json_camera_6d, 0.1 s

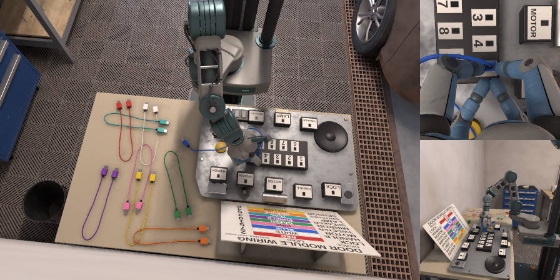R 149 59 1056, 41 41 82, -72 69 1, 14, tips 0 -23 157, 23 0 156, 0 10 151, -11 0 151. Base. Camera 1074, 1 -38 -93
{"arm": {"position": [0.149, 0.059, 1.056], "rotation": [0.561, 0.594, -0.577, -0.720, 0.693, 0.014], "gripper": 0.014, "thumb": [0.000, -0.023, 0.157], "index": [0.023, 0.000, 0.156], "middle": [0.000, 0.010, 0.151], "ring": [-0.011, 0.000, 0.151]}, "base": [0.000, 0.000, 0.000]}

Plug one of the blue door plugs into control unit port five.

{"arm": {"position": [0.145, 0.058, 1.054], "rotation": [0.600, 0.649, -0.468, -0.765, 0.636, -0.098], "gripper": 0.000, "thumb": [0.000, -0.010, 0.152], "index": [0.005, -0.002, 0.147], "middle": [0.000, 0.005, 0.148], "ring": [-0.006, 0.000, 0.149]}, "base": [0.000, 0.000, 0.000]}
